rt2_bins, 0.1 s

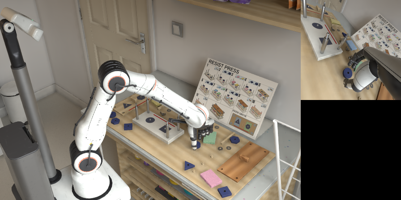R 602 -47 37, 0 0 -100, 78 63 0, 55, tips 22 28 176, 33 105 178, 9 105 178, -14 57 94, -30 56 84. Base. Camera -289 -1033 1185, 45 69 -56, 82 -58 -5

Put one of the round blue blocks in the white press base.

0 128 128 126 128 128 128 151 128 128 128 128 128 128 128 128 128 128 128 128 128 128 128 128 128 128
